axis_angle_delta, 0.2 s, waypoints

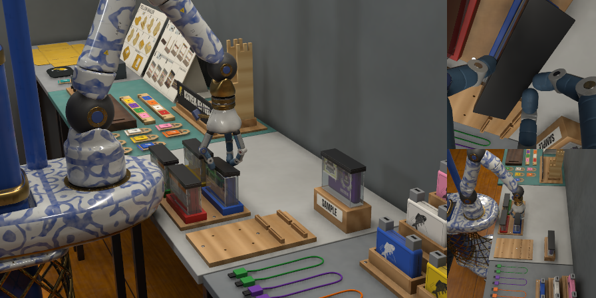R 388 -14 122, -1 -1 -100, 100 -1 -1, 33, tips 0 -36 146, 10 16 141, -10 16 140. Base. Camera -230 -1540 780, 35 87 -35, 92 -39 -4

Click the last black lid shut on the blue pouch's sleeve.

position: 0.0 -0.1 -0.1; rotation: -0.13 -0.41 0.90 0.2; gripper: 3.2; index: 0.1 0.0 0.1; middle: 0.0 0.0 0.0
base: 0.0 0.0 0.0
